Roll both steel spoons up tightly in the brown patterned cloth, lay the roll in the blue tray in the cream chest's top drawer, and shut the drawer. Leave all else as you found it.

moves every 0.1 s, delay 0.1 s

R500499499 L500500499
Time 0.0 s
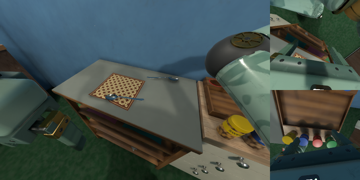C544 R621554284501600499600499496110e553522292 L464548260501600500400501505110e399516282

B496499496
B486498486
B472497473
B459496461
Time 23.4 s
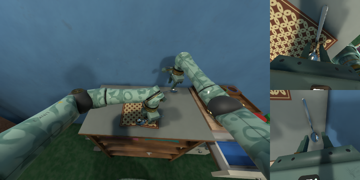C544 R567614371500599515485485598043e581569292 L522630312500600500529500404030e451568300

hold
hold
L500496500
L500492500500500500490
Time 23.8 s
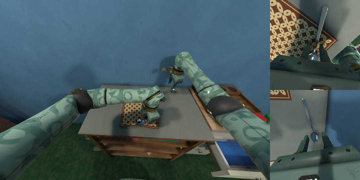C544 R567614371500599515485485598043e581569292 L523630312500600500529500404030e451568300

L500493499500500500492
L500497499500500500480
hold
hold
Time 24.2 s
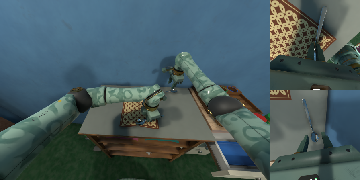C544 R567614371500599515485485598043e581569292 L522628312500600500529500404005e451567300

hold
L500499499
L500496499
L500493500
L500491500
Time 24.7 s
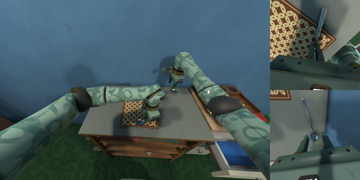C544 R567614371500599515485485598043e581569292 L523627312500600500529500404005e451566300

L500491499
hold
hold
hold
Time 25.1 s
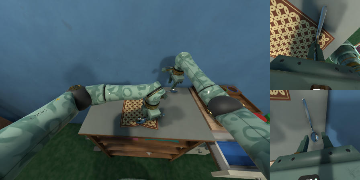C544 R567614371500599515485485598043e581569292 L523624312500600500529500404005e451565301

hold
R493502479501506506496 L499498499501500497500
R486504457502512513491 L499497500502500494500
R484506447502514516500 L499495499503500490500
R482506445501515516495 L498493499504500486500
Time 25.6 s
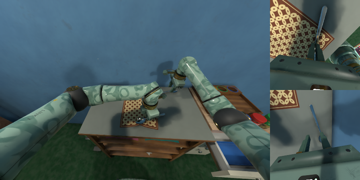C544 R563615359490598518498482598034e588578286 L522623312506600502529500404005e448566301

R481506445501515516500 L496493499505500482500
R481505444501515517495 L496492499506500480500
R481505444500515518500 L496493499506500481500
R481506444500515518495 L496494499506500483500
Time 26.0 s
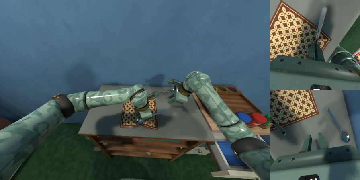C544 R555617335472593525525483595024e602592267 L521620312533594510529500404005e433573298

R481506445501515517500e513523443 L497495499505500486500
R481505445501515517494e506523439 L497496499503500490500
R482505447501515517500e500521435 L498498499501500495500
R482505450501514517500e493519432
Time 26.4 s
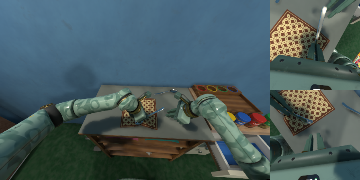C544 R547619312457583534550491586013e608602243 L520618312550585515529500404005e422580292

R482506463501511514500
R482508479501508509500
R481510496
R480512509
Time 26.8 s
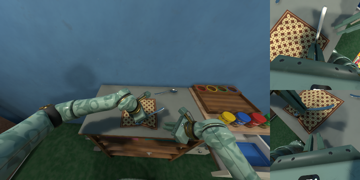C544 R540622299449574543564500577013e603609219 L520618311550585515529500404005e421581291

R481512515
R483510514
R489507510
R494503505
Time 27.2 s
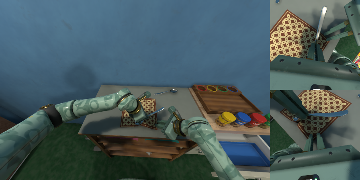C544 R532627304449575543564500577013e595613224 L520618311550585515529500404005e421581291

R498501502
R500500500
hold
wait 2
R498499500
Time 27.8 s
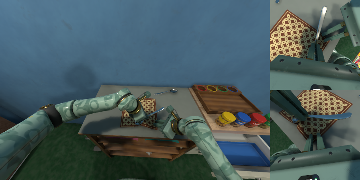C544 R531628305449575543564500577013e593614225 L520618311550585515529500404005e421581291

R495499500e493503501
R494500501
R495500501 L500499500
R495499501
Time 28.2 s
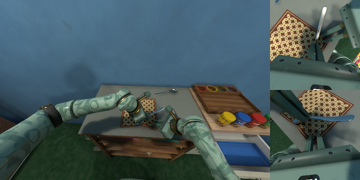C544 R529628306449575543564500577013e591615225 L520618311550585515529500404005e421581291

R497501500
R499504500
R499505500
R499504499500500501497
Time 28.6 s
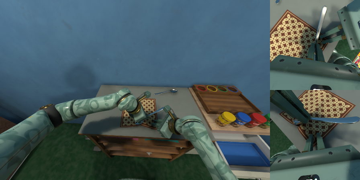C544 R528628306449575543564499577013e590615226 L520618312550585515529500404005e422580291

R500500500500500500500
R500499500
hold
hold
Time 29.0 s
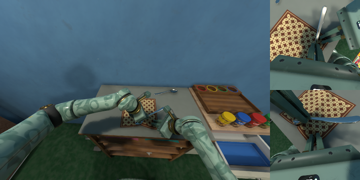C544 R528629306449574543564500577010e590615225 L520618311550585515529500404005e422580291

hold
hold
R500502499
R500504499
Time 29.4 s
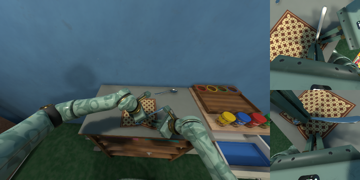C544 R528629306449574543564500577010e590615226 L520618311550585515529500404005e421580291

R500506499
R500508499
hold
hold
